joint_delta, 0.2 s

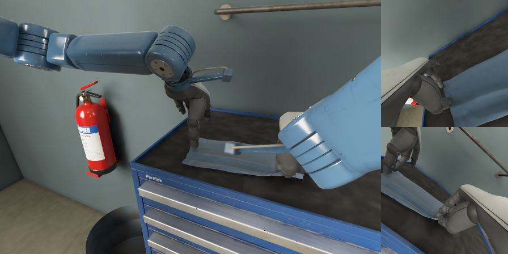R joints 9 100 -59 121 -47 -28 133, 546 -557 992, 39 1 -92, 92 10 39, 0, tips 22 56 175, 38 67 177, 6 69 177, -18 70 173, -39 73 155. L joints 64 -11 -91 84 29 -102 104, 597 -305 996, -1 0 -100, -97 -22 1, 87, tips 20 -31 177, 34 -181 160, 6 -97 178, -22 -182 159, -47 -163 134. Torso joints 546. Camera 70 -561 1303, 80 42 -43, 45 -89 -4

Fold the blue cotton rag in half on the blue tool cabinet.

Rt504535485i490483491m500491495l500500500 L499500500500501499499499t500500500i500500500m500500500r500500500l500500500
